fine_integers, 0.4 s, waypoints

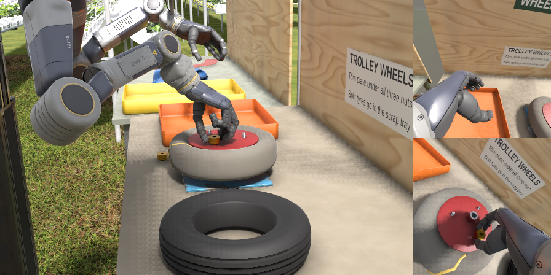R 415 -115 111, 0 1 -100, 99 14 0, 26, tips 14 28 125, 24 65 126, 6 72 125, -10 40 66, -21 39 59. L 462 295 240, 23 -64 -73, -96 -28 -6, 63, tips 15 -8 124, 21 -86 125, 4 -86 125, -12 -87 122, -28 -89 109. Base. Camera 285 -1258 457, 10 95 -29, 99 -11 -3
41501,-11529,11106,-20484,-23691,-166,2556,1418,2816,12490,2393,6506,12567,615,7239,12503,-973,3995,6608,-2105,3916,5938,46167,29521,24013,20605,-15917,8657,6348,1480,-756,12441,2099,-8612,12548,417,-8596,12502,-1236,-8735,12152,-2803,-8866,10944,0,0,0

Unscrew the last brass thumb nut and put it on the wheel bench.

41697,-11652,11101,-15010,-27507,25,553,1658,4893,11832,2265,5315,12237,614,6243,12217,-973,3995,6308,-2007,3915,5606,46243,29461,23971,20606,-15916,8643,6384,1510,-742,12433,2095,-8604,12543,417,-8572,12504,-1240,-8738,12151,-2800,-8866,10954,-9,-4,-1
